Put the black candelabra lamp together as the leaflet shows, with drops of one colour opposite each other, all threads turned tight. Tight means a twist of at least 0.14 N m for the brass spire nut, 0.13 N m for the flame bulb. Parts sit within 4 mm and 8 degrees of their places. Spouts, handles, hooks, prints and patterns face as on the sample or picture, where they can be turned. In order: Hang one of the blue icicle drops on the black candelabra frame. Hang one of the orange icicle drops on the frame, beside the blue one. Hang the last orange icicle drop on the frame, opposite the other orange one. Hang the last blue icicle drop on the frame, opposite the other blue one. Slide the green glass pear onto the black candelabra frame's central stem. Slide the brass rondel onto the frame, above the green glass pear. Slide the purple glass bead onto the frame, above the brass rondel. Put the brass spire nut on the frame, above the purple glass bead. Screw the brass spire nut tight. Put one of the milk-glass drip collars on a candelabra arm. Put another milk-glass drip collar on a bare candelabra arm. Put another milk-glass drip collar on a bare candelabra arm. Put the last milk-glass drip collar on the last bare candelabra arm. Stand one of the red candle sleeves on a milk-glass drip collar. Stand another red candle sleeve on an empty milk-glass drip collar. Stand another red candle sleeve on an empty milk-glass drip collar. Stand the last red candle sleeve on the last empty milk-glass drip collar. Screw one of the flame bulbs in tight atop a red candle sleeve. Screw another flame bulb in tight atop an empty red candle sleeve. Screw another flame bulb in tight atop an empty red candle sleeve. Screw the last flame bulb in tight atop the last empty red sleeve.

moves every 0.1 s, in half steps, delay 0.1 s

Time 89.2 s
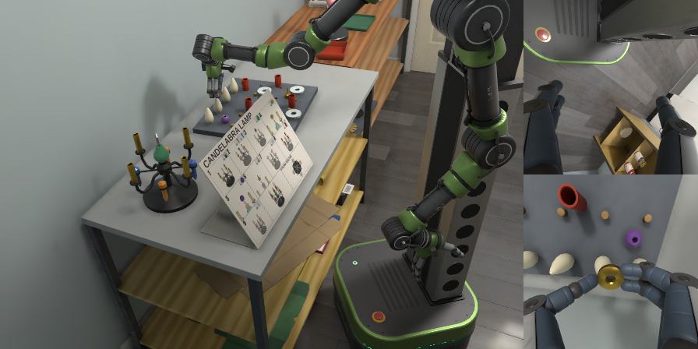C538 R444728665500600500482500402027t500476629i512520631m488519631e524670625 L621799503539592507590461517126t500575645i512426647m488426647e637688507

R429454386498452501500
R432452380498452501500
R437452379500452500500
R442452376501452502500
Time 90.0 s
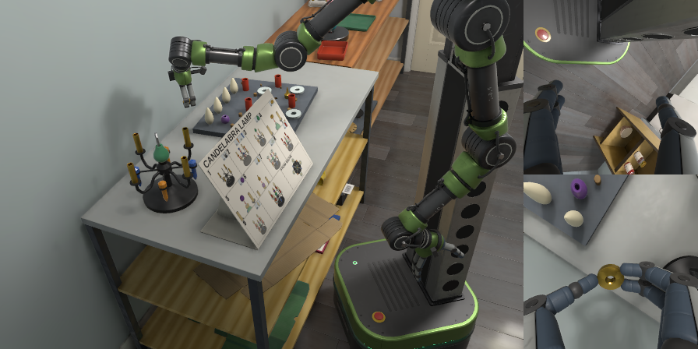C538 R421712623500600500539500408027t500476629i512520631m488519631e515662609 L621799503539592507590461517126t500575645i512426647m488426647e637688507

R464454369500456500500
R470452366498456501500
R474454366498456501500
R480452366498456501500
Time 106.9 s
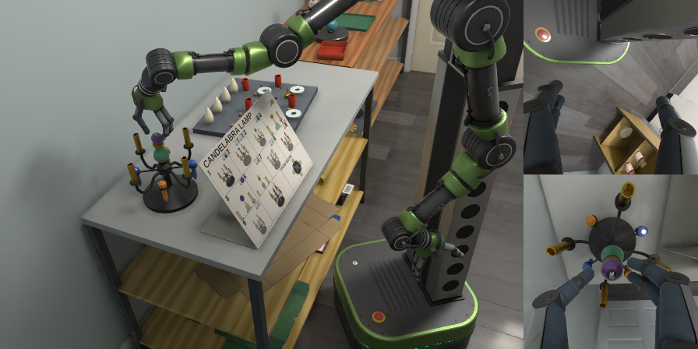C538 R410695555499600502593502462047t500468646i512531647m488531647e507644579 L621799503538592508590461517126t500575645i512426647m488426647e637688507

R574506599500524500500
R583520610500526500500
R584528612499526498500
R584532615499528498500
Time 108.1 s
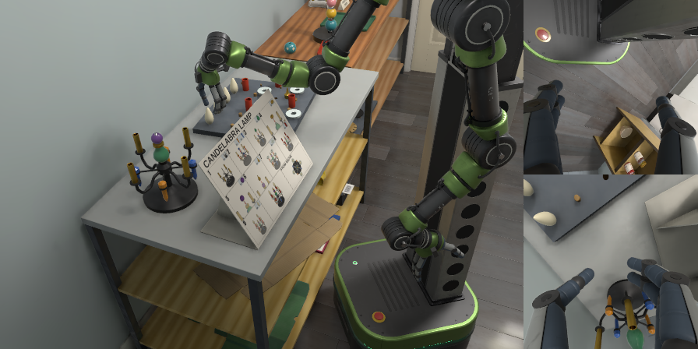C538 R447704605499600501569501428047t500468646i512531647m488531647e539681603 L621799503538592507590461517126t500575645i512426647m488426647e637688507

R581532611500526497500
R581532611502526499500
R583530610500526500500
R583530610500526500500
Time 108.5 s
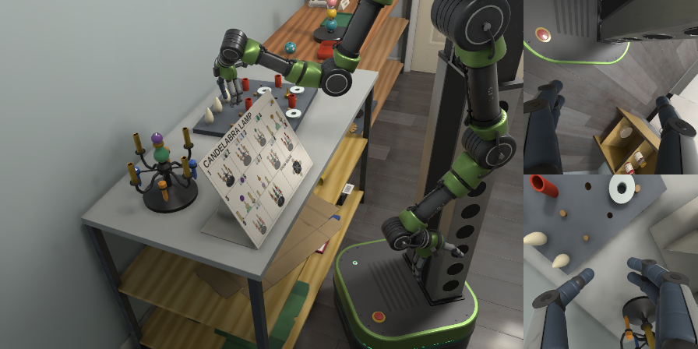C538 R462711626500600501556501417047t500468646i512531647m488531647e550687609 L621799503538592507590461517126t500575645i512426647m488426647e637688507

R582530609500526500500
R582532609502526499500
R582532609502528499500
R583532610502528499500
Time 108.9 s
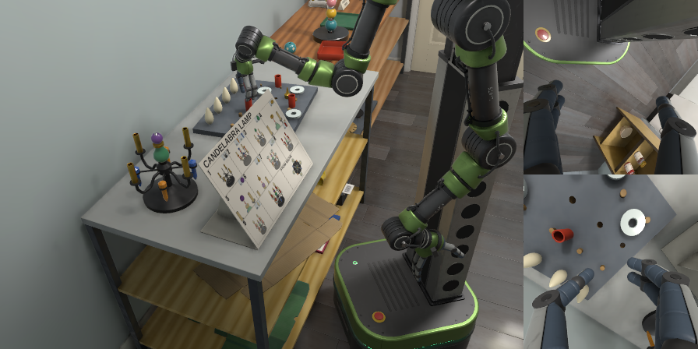C538 R475716645500600500543500410047t500468646i512531647m488531647e561691613 L621799503538592507590461517126t500575645i512426647m488426647e637688507

R583532610500526500500
R583532610500526500500
R582530609500526500500
R582532609502526499500
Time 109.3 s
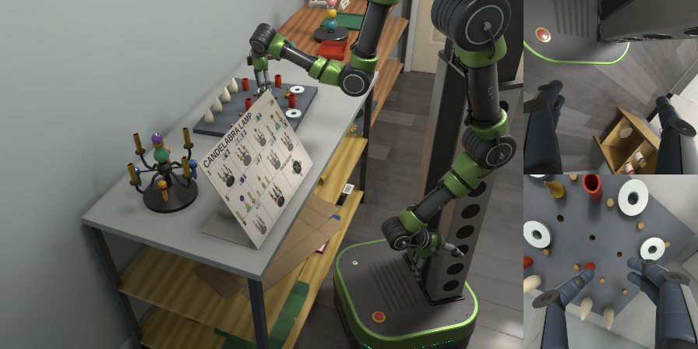C538 R488722663500600500528500404047t500468646i512531647m488531647e569692615 L621799503538592507590461517126t500575645i512426647m488426647e637688507

R582532609502526499500
R583532607502526499500
R578530601502524499500
R571526592503522500500
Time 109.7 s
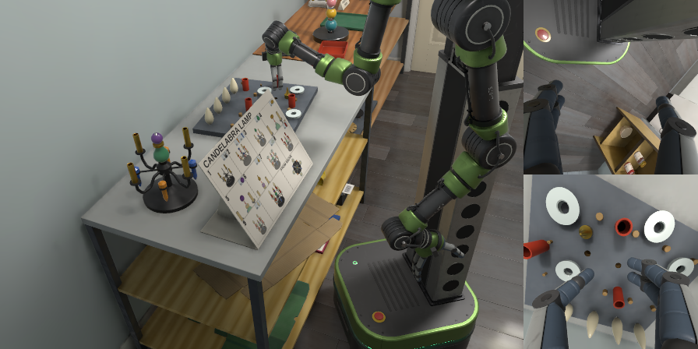C538 R500726679500600499515499401047t500468646i512531647m488531647e573693617 L621799503538592507590461517126t500575645i512426647m488426647e637688507

R554520570503518500500
R537512547
R520506525500506500500
hold
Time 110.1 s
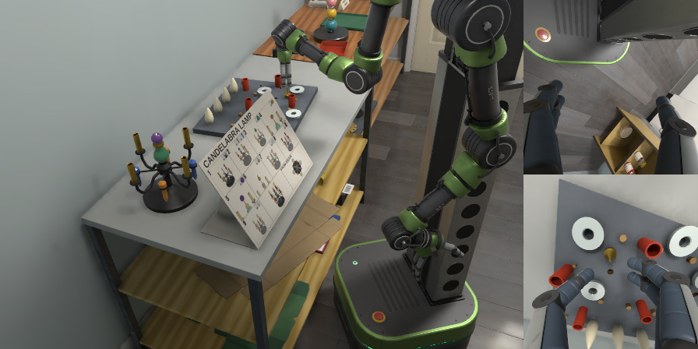C538 R510731693500600500504500400047t500468646i512531647m488531647e574693619 L621799503538592507590461517126t500575645i512426647m488426647e637688507

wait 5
R500498497
hold
R500498497
hold
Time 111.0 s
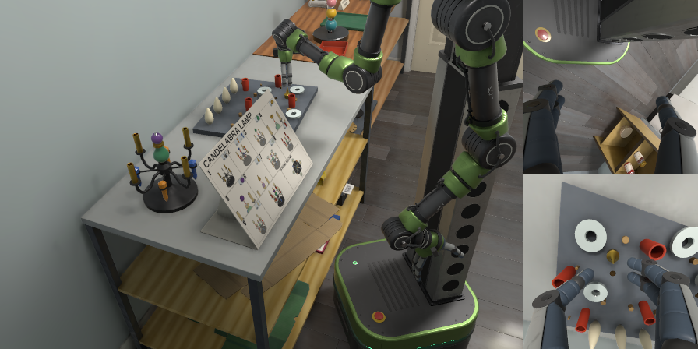C538 R511731694500600500504500400047t500468646i512531647m488531647e574693619 L621799503538592507590461517126t500575645i512426647m488426647e637688507

hold
R502516496t500501500i500499500m500498500
R504536495500502500500t500505499i500497499m500496499
R505556496t500504500i500497500m500496500
R503566498t500503500i500498500m500497500
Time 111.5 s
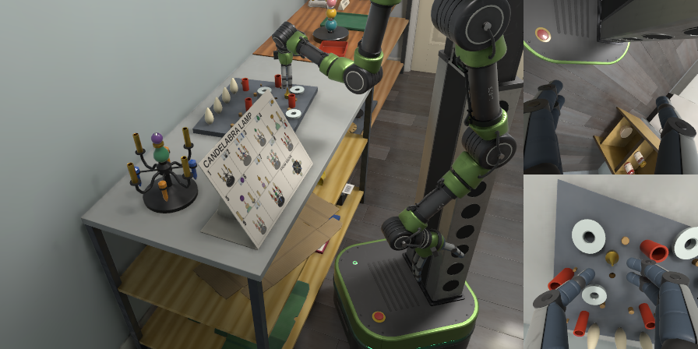C538 R511734693500600500503500400042t500470645i512530646m488529647e574693619 L621799503538592507590461517126t500575645i512426647m488426647e637688507

R502562499t500505499i500495500m500495499
R502552499501500502500t500501500i500499500m500499500
R502538499t500505499i500496499m500496499
R502528499t500499500i500500501m500501500
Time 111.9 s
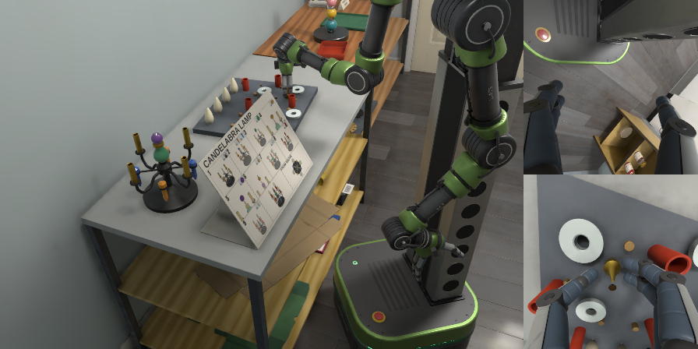C538 R511744693500600500503500400036t500474645i512527646m488525646e575693618 L621799503538592507590461517126t500575645i512426647m488426647e637688507

hold
Rt500498501i500501501
R502500499
hold
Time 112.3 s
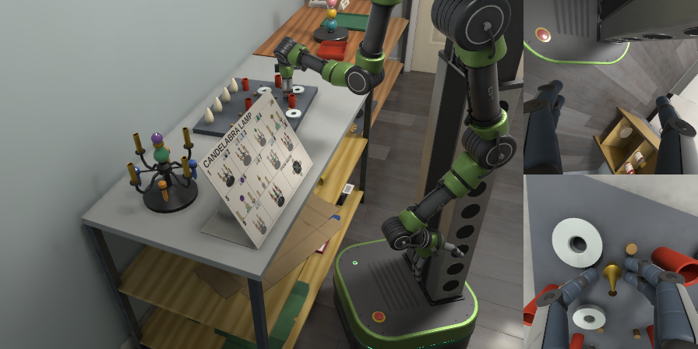C538 R511747693500600500503500400036t500473645i512527647m488526646e576693618 L621799503538592507590461517126t500575645i512426647m488426647e637688507

hold
Rt500505500i500494500m500496501
hold
Rt500505500i500494499m500495500
Rt500505500i500494500m500494500
Rt500505500i500494500m500494500
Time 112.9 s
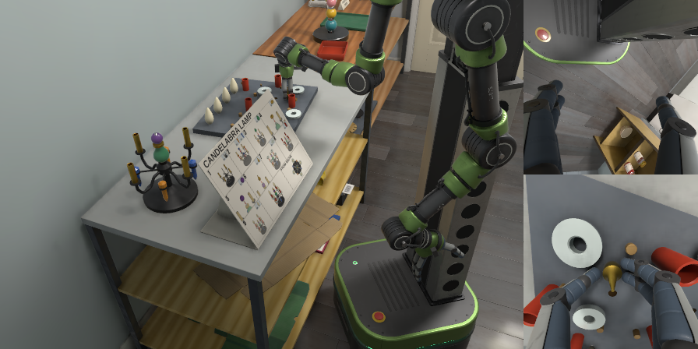C538 R511747693500600500503500400028t500477646i512521647m488522647e576693618 L621799503538592507590461517126t500575645i512426647m488426647e637688507

Rt500505500i500495500m500495500
Rt500501500i500499500m500494500
Rt500504499i500497499m500497499
Rt500509497i500493498m500494498
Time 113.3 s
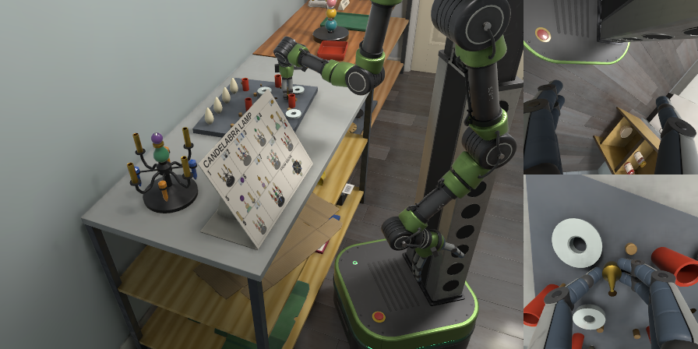C538 R511747693500600500503500400020t500481646i512518647m488518647e576693618 L621799503538592507590461517126t500575645i512426647m488426647e637688507

Rt500513495i500490496m500492496
Rt500510496i500492497m500493497
hold
hold
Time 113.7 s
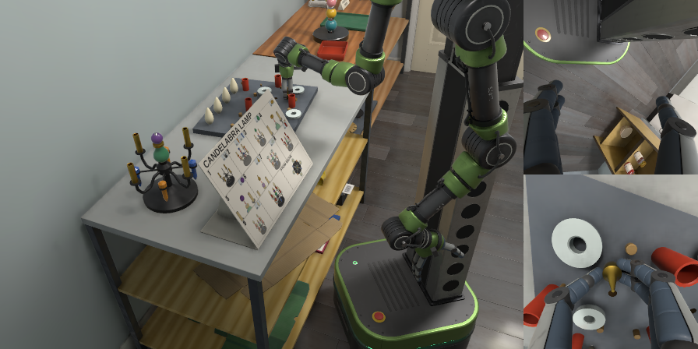C538 R511747693500600500503500400018t500482645i512517647m488517647e576693618 L621799503538592507590461517126t500575645i512426647m488426647e637688507

Ri500492497
R502492499e500492500 L502492499e500492500
R502480499i500491497m500492497e500480500 L502480499e500480500
R502462499t500510496e500464500 L502464499e500464500
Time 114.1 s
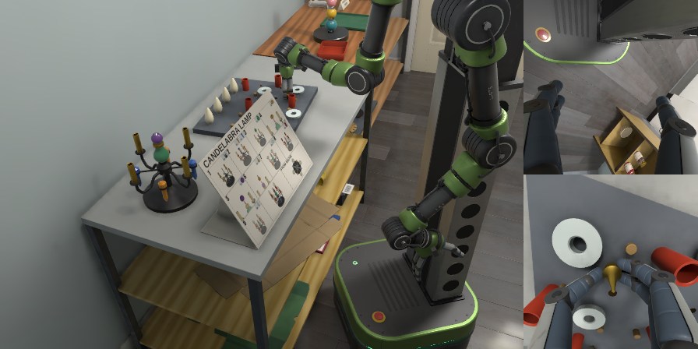C538 R511747693500600500503500400018t500482645i512517647m488517647e576693618 L621799503538592507590461517126t500575645i512426647m488426647e637688507

R502448499e500452500 L500450500e503452500
R502434499e500446500 L500438500e508444501
R502432499t500511496i500490497m500490497e500446500 L502436499e508442501
R502436499t500512496e498446501 L502440499e506444501
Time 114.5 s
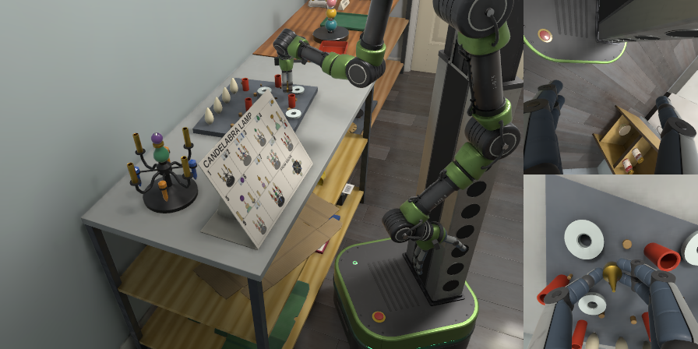C538 R511738693500600500503500400018t500482645i512517647m488517647e576686618 L621790503538592507590461517126t500575645i512426647m488426647e637681507

R502442499i500489496e498446501 L502444499e501446502
R502444499m500490496e500446500 L500446500e500446500
R502446499e500446500 L500448500e499446498
R502446499e500446500 L500448500e497446500
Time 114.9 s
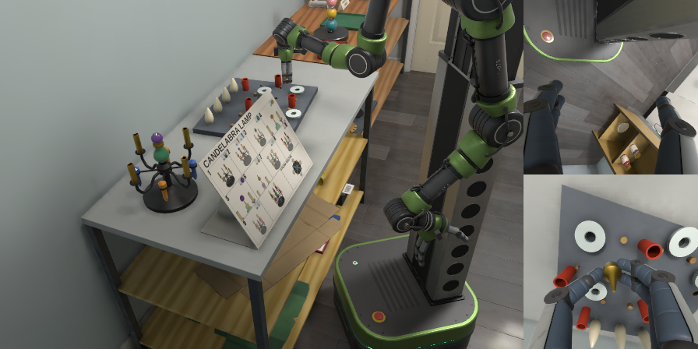C538 R511728693500600500503500400017t500482645i512517647m488517646e576677618 L621780503538592507590461517126t500575645i512426647m488426647e638672508

R502446499e500446500 L502448499e498446501
R502446499e500446500 L502448499e498446501
R502444499e500446500 L502446499e500446500
R502446499e500446500 L502446499e500446500
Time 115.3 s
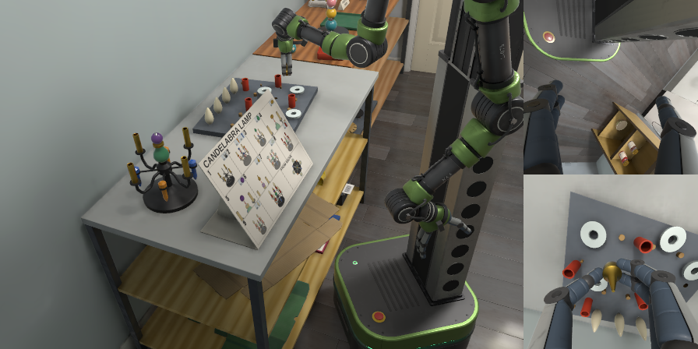C538 R511720693500600500503500400017t500482645i512517647m488517646e576668618 L621773503538592507590461517126t500575645i512426647m488426647e638663508

R502452499e500446500 L502454499e494448499
R502466499e500454500 L502466499e489458499
hold
hold
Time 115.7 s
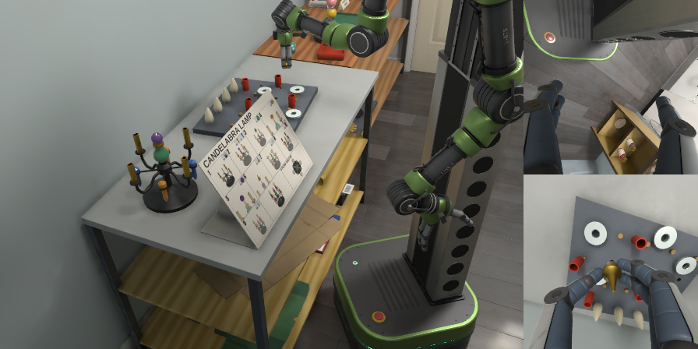C538 R511712693500600500503500400017t500482645i512517647m488517646e576659618 L621764503538592507590461517126t500575645i512426647m488426647e637654507

hold
hold
B501502500
B506509500
R500496497 B515521499
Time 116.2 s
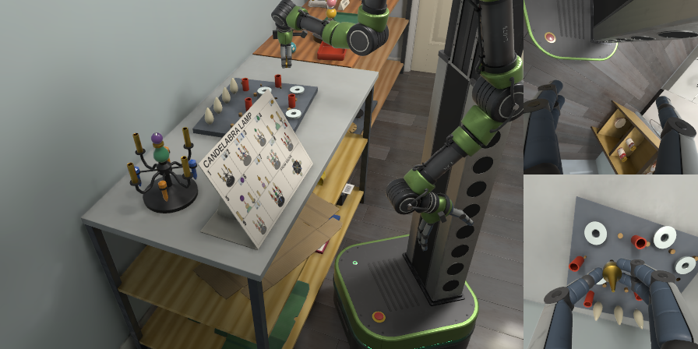C538 R511712693500600500503500400017t500482645i512517647m488517646e576658617 L621764503538592507590461517126t500575645i512426647m488426647e637653507

B524533499
B530542499
B533545499
B532544498
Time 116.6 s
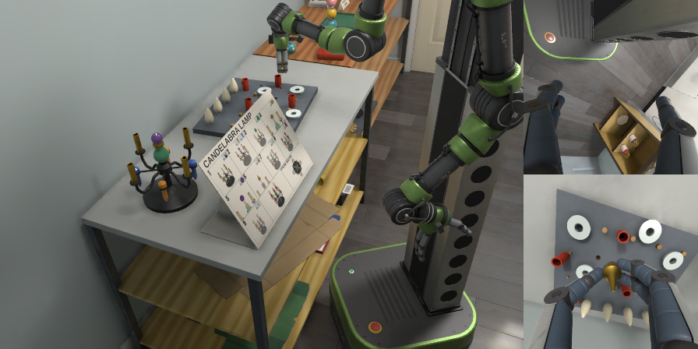C538 R506712680500600500503500400017t500482645i512517647m488517646e570658603 L614764490538592507591461517126t500575645i512426647m488426647e630653493

B527539499
B520529499
B511516499
hold
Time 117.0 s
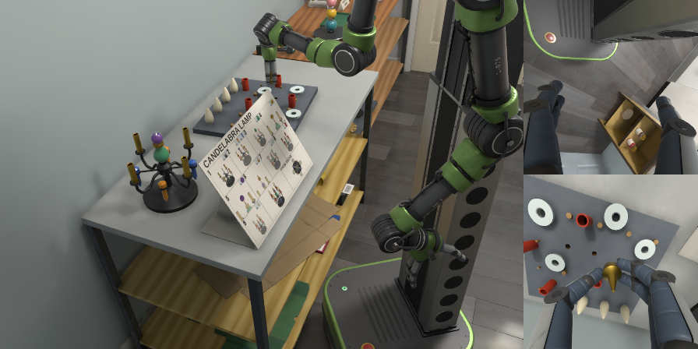C538 R496711659500600501502501400017t500482645i512517647m488517646e561658584 L604764469539592508590460517126t500575645i512426647m488426647e621653474

hold
hold
hold
L496502495
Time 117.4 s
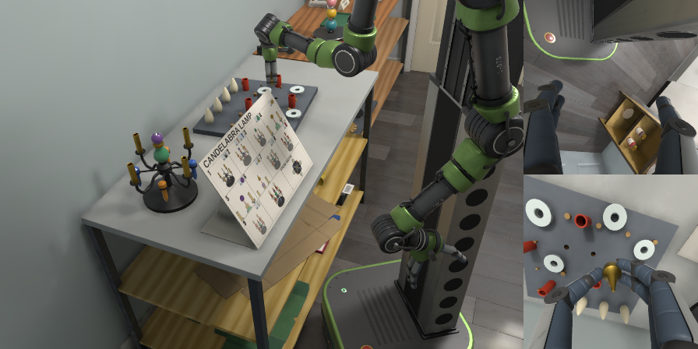C538 R497712660500600500502500400017t500482645i512517647m488517646e561658583 L605764469538592507591461517126t500575645i512426647m488426647e621653473

hold
hold
hold
hold
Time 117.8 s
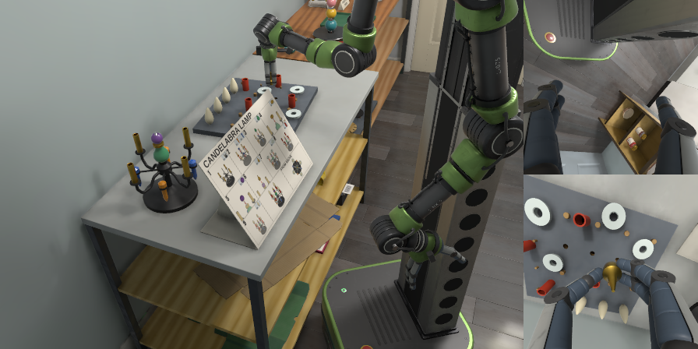C538 R496712659500600500502500400017t500482645i512517647m488517646e560658583 L604764469539592507590461517126t500575645i512426647m488426647e621653473

hold
hold
hold
hold
